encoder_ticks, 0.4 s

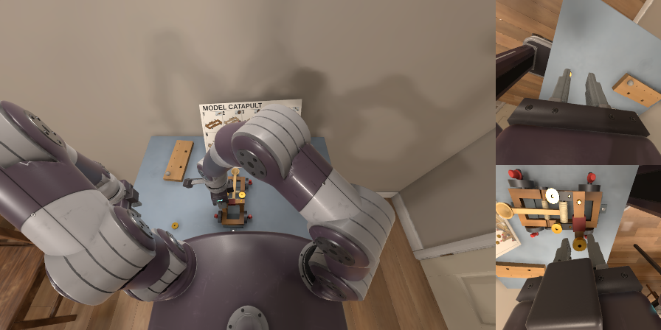R joints -51 20 33 98 1 29 129, 288 94 141, -1 0 -100, -98 -20 1, 34. L joints 46 -2 41 118 1 24 -124, 241 374 170, 0 -1 -100, 97 23 0, 31. Torso joints 746. Base. Head 0 57. Camera 11 2 808, 54 0 -84, 0 -100 0
1469,2275,2425,3163,2055,2381,3512,34,2570,2022,2516,3390,2058,2316,642,31,746,0,0,2048,2048,2701

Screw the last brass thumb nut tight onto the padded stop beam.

1476,2236,2410,3183,2054,2415,3517,34,2498,2062,2600,3407,2054,2174,817,41,745,0,0,2048,2048,2701
